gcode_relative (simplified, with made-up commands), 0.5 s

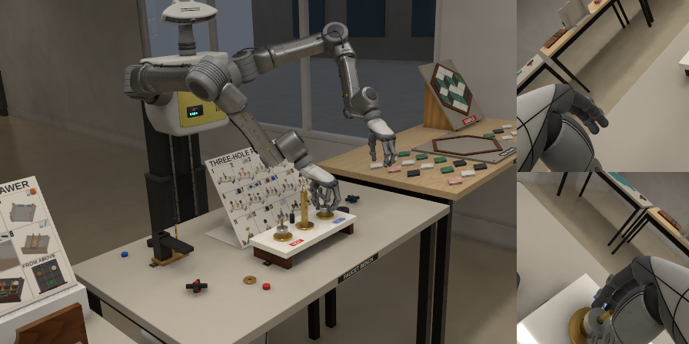R 658 64 97, -1 1 -100, 95 32 0, 25, tips 15 26 134, 27 68 135, 7 67 135, -11 45 61. L 640 384 172, 0 0 -100, -97 26 0, 61, tips 12 -12 134, 25 -90 135, 7 -90 135, -11 -43 71. Base. Camera 1693 -1121 717, -72 63 -30, 67 74 -6

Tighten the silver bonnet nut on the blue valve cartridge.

T1 G91 G1 X-0.5 Y-2.1 Z-0.1 A-0.1 B0.0 C-53.5 S10.0
T1 M100 (thumb) -0.1 -0.3 0.0
T1 M100 (ring) 0.0 2.1 -0.6
T2 G91 G1 X0.0 Y0.0 Z0.0 A0.0 B0.0 C0.0 S61.2
